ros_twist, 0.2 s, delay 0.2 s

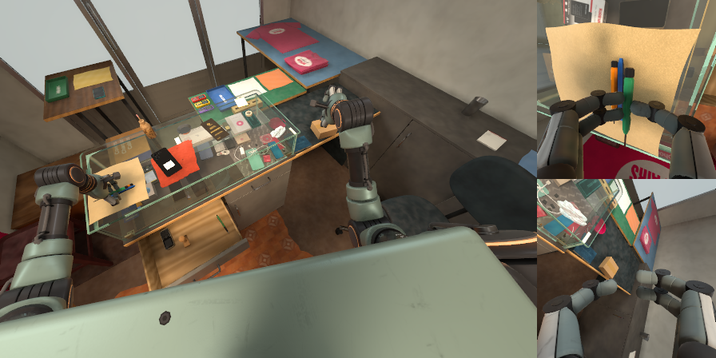R 630 -318 587, 84 -17 -52, 47 -28 84, 22, tips 0 -20 130, 12 19 131, -12 19 131. L 556 521 362, 32 12 -94, -87 -35 -34, 7, tips 0 13 128, 12 -10 130, -12 -10 130. Base. Camera 121 -12 997, 51 -10 -85, -19 -98 0

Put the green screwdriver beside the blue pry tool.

right_twist: {linear: {x: -0.002, y: 0.000, z: 0.001}, angular: {x: 0.00, y: 0.00, z: 0.00}}
right_gripper: {position: 0.022}
right_thumb: {thumb_x: 0.000, thumb_y: 0.000, thumb_z: 0.000}
right_index: {index_x: 0.000, index_y: 0.000, index_z: 0.000}
right_middle: {middle_x: 0.000, middle_y: 0.000, middle_z: 0.000}
left_twist: {linear: {x: 0.008, y: 0.003, z: -0.038}, angular: {x: 0.00, y: 0.00, z: 0.00}}
left_gripper: {position: 0.005}
left_thumb: {thumb_x: 0.000, thumb_y: 0.019, thumb_z: 0.010}
left_index: {index_x: 0.000, index_y: -0.014, index_z: 0.007}
left_middle: {middle_x: 0.000, middle_y: -0.014, middle_z: 0.007}
cmd_vel: {linear: {x: 0.000, y: 0.000}, angular: {z: 0.00}}
